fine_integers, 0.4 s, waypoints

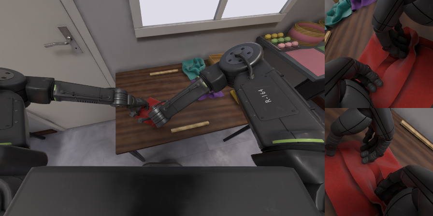R 396 36 787, -9 5 -99, 100 3 -9, 46, tips 13 10 105, 17 69 105, 3 68 105, -10 69 102, -23 71 92. L 440 116 786, -10 5 -99, -70 70 11, 47, tips 13 -9 105, 18 -69 105, 3 -68 105, -10 -69 102, -23 -71 92. Base. Head 0 58. Camera 123 1 1337, 53 0 -85, 0 -100 0
39571,3594,78695,-21166,-21827,463,4630,1275,970,10450,1736,6878,10534,323,6841,10505,-1037,6930,10188,-2279,7106,9215,44012,11586,78606,11734,-28347,-1309,4661,1288,-939,10460,1750,-6871,10524,314,-6849,10489,-1041,-6902,10196,-2274,-7097,9185,0,0,0,17,10109

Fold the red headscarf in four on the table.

38091,4347,78522,-20811,-21459,717,4663,1299,917,10458,1738,6931,10527,328,6850,10507,-1101,6848,10213,-2276,7123,9212,42529,12431,78495,11630,-28093,-1886,4634,1295,-948,10462,1744,-6923,10533,318,-6866,10493,-1037,-6907,10192,-2277,-7112,9182,5,2,-5,30,10097
